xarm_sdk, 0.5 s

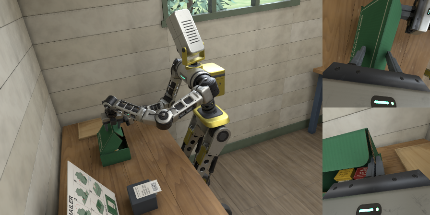R 569 -95 126, 99 8 -13, 8 -100 1, 2. L 577 58 185, 9 -40 -91, -99 -10 -5, 58. Base. Camera 556 1304 892, -19 -87 -45, -96 27 -10
right.set_servo_cartesian([569.2, -95.0, 126.2, 173.7, -82.5, 10.7])
right.set_gripper_position(19)
left.set_servo_cartesian([576.7, 57.9, 185.4, -176.8, -23.7, -85.8])
left.set_gripper_position(451)
base.move(0.0, 0.0, 0.0)

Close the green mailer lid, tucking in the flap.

right.set_servo_cartesian([567.4, -93.0, 126.6, 178.0, -83.2, 7.5])
right.set_gripper_position(0)
left.set_servo_cartesian([582.9, 57.5, 183.3, -173.4, -23.9, -86.8])
left.set_gripper_position(444)
base.move(-0.1, 0.0, 0.0)
